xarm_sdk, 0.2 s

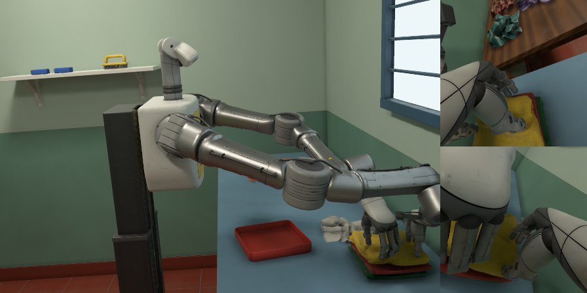R 737 -281 893, 0 19 -98, 25 95 19, 52, tips 13 17 134, 25 84 135, 7 84 135, -12 85 131. L 627 -280 893, 1 18 -98, -34 92 16, 52, tips 13 -17 134, 24 -85 136, 7 -85 135, -11 -85 131. Base. Camera 209 -1427 1482, -1 98 -22, 100 -1 -7
right.set_servo_cartesian([736.9, -281.3, 893.1, 169.2, -3.0, 166.0])
right.set_gripper_position(422)
right.move_thumb(13.0, 16.8, 134.1)
right.move_index(25.0, 84.5, 135.4)
right.move_middle(6.7, 84.4, 135.0)
right.move_ring(-11.7, 85.2, 131.1)
left.set_servo_cartesian([627.3, -279.8, 892.6, 170.6, 4.3, -160.3])
left.set_gripper_position(424)
left.move_thumb(13.0, -16.8, 134.2)
left.move_index(24.5, -84.8, 135.5)
left.move_middle(6.6, -84.7, 135.5)
left.move_ring(-11.5, -85.0, 130.9)
base.move(0.0, 0.0, 0.0)

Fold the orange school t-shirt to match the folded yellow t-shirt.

right.set_servo_cartesian([736.6, -283.6, 895.4, 169.2, -3.0, 166.1])
right.set_gripper_position(421)
right.move_thumb(13.0, 17.1, 133.7)
right.move_index(24.9, 84.3, 135.4)
right.move_middle(6.7, 84.3, 135.0)
right.move_ring(-11.7, 85.7, 131.6)
left.set_servo_cartesian([627.0, -281.4, 894.2, 170.6, 4.3, -160.3])
left.set_gripper_position(428)
left.move_thumb(12.7, -17.0, 134.2)
left.move_index(24.6, -84.5, 135.4)
left.move_middle(6.5, -84.4, 135.8)
base.move(0.0, 0.1, 0.0)
